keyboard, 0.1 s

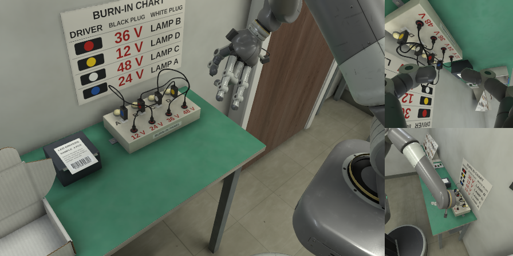R 109 531 812, -56 82 -11, 19 0 -98, 35, tips 0 -31 158, 30 124 157, 0 28 160, -30 125 157. Base. Camera 754, 6 67 74, 100 -8 0

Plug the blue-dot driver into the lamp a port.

esc
